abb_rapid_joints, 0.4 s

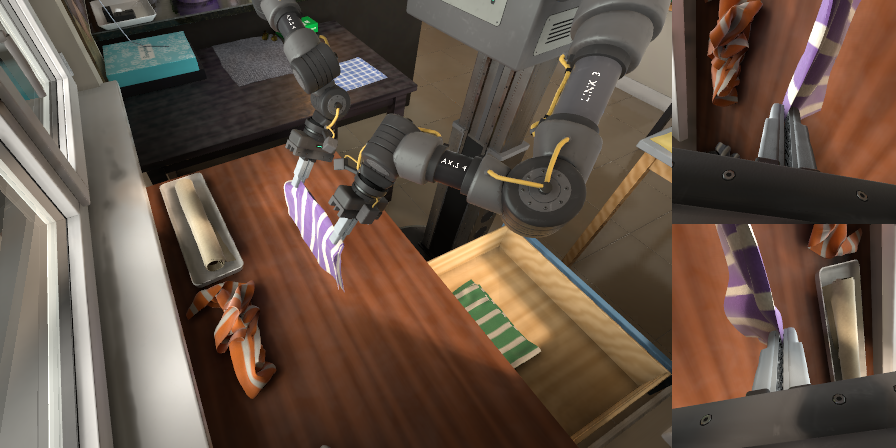R joints 75 9 -112 99 -56 -50 80, 526 -32 978, 53 13 -84, 85 -2 53, 2. L joints 52 30 -75 105 -72 -61 54, 533 168 979, 53 -2 -85, -85 2 -53, 3. Torso joints 940. Camera 783 602 1606, -32 -57 -76, -86 51 -1
T_ROB_R: MoveAbsJ [74.8,9.3,-111.6,98.8,-55.6,-50.0,80.5], vmax, fine, tool0;
T_ROB_R: g_MoveTo 2.3;
T_ROB_L: MoveAbsJ [52.1,29.6,-74.8,105.1,-71.8,-61.2,53.9], vmax, fine, tool0;
T_ROB_L: g_MoveTo 2.6;
Set_torso [939.7];

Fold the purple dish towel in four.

T_ROB_R: MoveAbsJ [74.9,9.1,-111.6,98.8,-56.0,-50.7,80.7], vmax, fine, tool0;
T_ROB_R: g_MoveTo 3.0;
T_ROB_L: MoveAbsJ [52.0,29.9,-75.0,105.7,-70.9,-62.3,53.4], vmax, fine, tool0;
T_ROB_L: g_MoveTo 5.3;
